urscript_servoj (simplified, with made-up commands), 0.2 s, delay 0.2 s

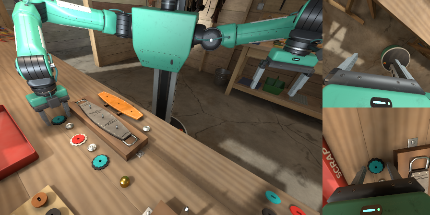R joints 105 43 -120 96 -80 70 -20, 617 -270 15, 0 0 -100, -92 38 0, 64. L joints 6 106 8 118 110 -94 29, 414 474 216, 0 0 -100, 0 -100 0, 110. Torso joints 569. Base. Camera 938 207 430, -78 -16 -60, -27 96 8
right: servoj([1.8413, 0.7590, -2.1013, 1.6689, -1.4013, 1.2202, -0.3483])
right: rq_move(108)
left: servoj([0.0985, 1.8452, 0.1350, 2.0554, 1.9229, -1.6444, 0.5025])
left: rq_move(0)
set_torso([0.569])
set_base([0.000, 0.000, 0.0000])

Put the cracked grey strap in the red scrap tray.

right: servoj([1.8777, 0.7642, -2.0790, 1.6763, -1.3754, 1.2676, -0.3503])
right: rq_move(66)
left: servoj([0.0994, 1.8445, 0.1344, 2.0556, 1.9226, -1.6448, 0.5025])
set_base([0.000, 0.000, 0.0003])
